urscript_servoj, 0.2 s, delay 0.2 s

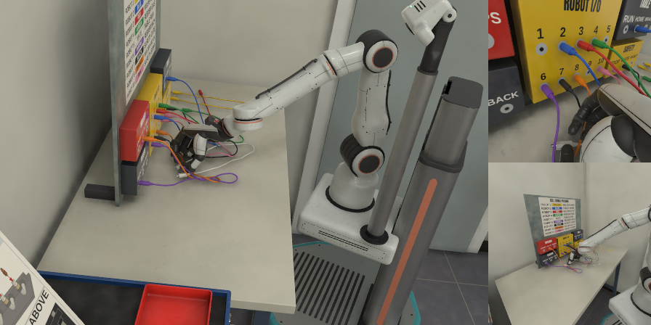R joints -37 1 125 -71 30 121, 568 301 3, 25 43 -87, 87 -49 0, 7, tips 25 46 154, 25 88 157, 9 62 105, -14 57 94, -30 56 85. Torso joints 310. Base. Camera -102 1474 918, 30 -78 -55, -90 -42 11
servoj([-0.6425, 0.0206, 2.1891, -1.2469, 0.5262, 2.1175])
rq_move(241)
set_thumb([0.025, 0.046, 0.154])
set_index([0.025, 0.088, 0.157])
set_middle([0.009, 0.062, 0.105])
set_ring([-0.014, 0.057, 0.094])
set_little([-0.030, 0.056, 0.085])
set_torso([0.310])
set_base([0.000, 0.000, 0.0000])

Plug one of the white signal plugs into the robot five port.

servoj([-0.6371, 0.0316, 2.1931, -1.2624, 0.5115, 2.1427])
set_thumb([0.024, 0.046, 0.155])
set_index([0.025, 0.088, 0.156])
set_ring([-0.015, 0.056, 0.094])
set_little([-0.030, 0.056, 0.084])
set_base([0.000, 0.000, 0.0003])
